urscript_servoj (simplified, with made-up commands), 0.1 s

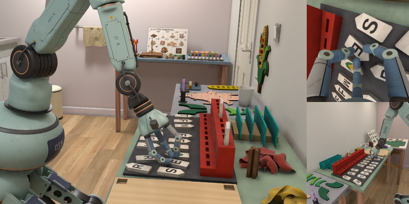R joints 23 24 125 -29 -16 -156, 468 -191 769, 55 -15 -83, -80 20 -56, 22, tips 0 -15 144, 20 8 146, -19 8 146. Torso joints 155. Base. Camera 527 -1133 1204, -12 95 -27, 99 13 2
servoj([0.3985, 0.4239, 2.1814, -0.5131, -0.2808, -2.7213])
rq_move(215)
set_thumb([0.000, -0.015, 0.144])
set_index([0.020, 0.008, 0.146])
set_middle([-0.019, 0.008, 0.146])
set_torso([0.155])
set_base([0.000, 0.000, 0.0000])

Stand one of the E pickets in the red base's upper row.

servoj([0.4044, 0.4060, 2.1839, -0.5753, -0.2739, -2.6584])
rq_move(241)
set_index([0.011, 0.007, 0.143])
set_middle([-0.010, 0.006, 0.143])
